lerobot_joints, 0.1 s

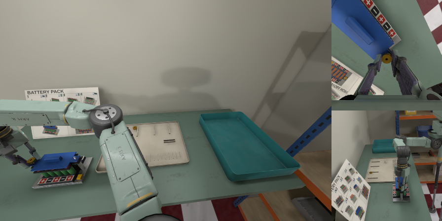R joints -18 102 -83 74 -83 98 -135, 569 510 129, 4 4 -100, -75 67 -1, 24. Torso joints 614. Base. Camera 243 -11 560, 81 -10 -58, -12 -99 0
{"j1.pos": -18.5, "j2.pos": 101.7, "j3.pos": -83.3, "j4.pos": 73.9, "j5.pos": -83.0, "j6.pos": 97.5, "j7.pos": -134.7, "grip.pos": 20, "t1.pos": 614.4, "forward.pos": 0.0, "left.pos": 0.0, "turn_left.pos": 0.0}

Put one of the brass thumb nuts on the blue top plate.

{"j1.pos": -18.5, "j2.pos": 101.7, "j3.pos": -83.4, "j4.pos": 73.9, "j5.pos": -83.0, "j6.pos": 97.5, "j7.pos": -134.7, "grip.pos": 29, "t1.pos": 614.4, "forward.pos": 0.0, "left.pos": 0.0, "turn_left.pos": 0.0}
